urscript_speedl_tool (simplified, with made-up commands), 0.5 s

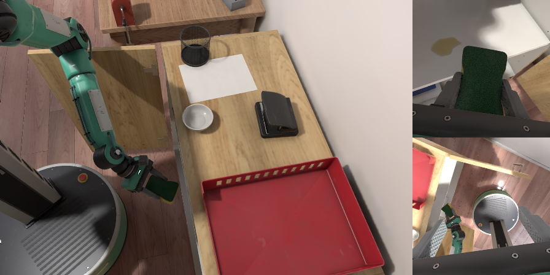R -156 351 -41, 0 100 0, -71 0 -70, 110. L -114 988 338, 68 70 -23, -32 1 -95, 57. Camera 1663, 4 88 47, 100 -4 0

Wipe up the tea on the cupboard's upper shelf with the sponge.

right: speedl(in_tool([0.000, 0.000, 0.000, 0.00, 0.00, 0.00]), a=5)
right: rq_move(0)
left: speedl(in_tool([0.002, -0.002, 0.012, 0.00, 0.00, 0.00]), a=5)
left: rq_move(125)
